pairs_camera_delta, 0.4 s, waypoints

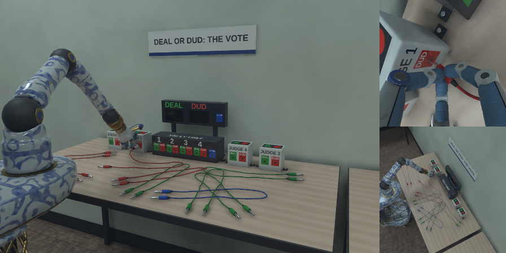R -282 100 1622, 32 60 74, -31 80 -51, 4, tips 0 -6 141, 11 4 143, -11 5 144. Base. Camera 489, -2 -98 -21

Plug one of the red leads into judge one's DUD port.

position x=+2 y=-2 z=+5 rotation rx=+0.3 ry=-0.1 rz=-0.2 grip=-4 thumb thumb_x=+0 thumb_y=+1 thumb_z=+0 index index_x=-18 index_y=-5 index_z=-11 middle middle_x=+18 middle_y=-6 middle_z=-11 | base forward=+0 left=+0 turn_left=+0.0
